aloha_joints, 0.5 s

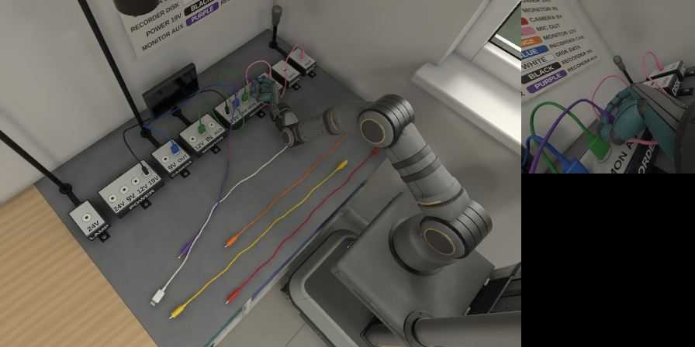R joints 6 60 6 89 15 -60 69, 703 -32 868, 93 36 -10, 37 -92 10, 0, tips 16 29 90, 16 47 92, 5 38 53. Torso joints 492. Base. Camera 213 452 1655, 29 -34 -90, -69 -72 5
[0.101, 1.051, 0.111, 1.562, 0.259, -1.053, 1.203, 0.00, 0.016, 0.029, 0.090, 0.016, 0.047, 0.092, 0.005, 0.038, 0.053, 0.492, 0.000, 0.000, 0.000]

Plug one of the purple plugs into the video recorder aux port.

[0.102, 0.941, 0.122, 1.696, 0.275, -1.072, 1.200, 0.00, 0.018, 0.052, 0.075, 0.020, 0.025, 0.074, 0.005, 0.038, 0.053, 0.491, 0.000, 0.000, 0.000]
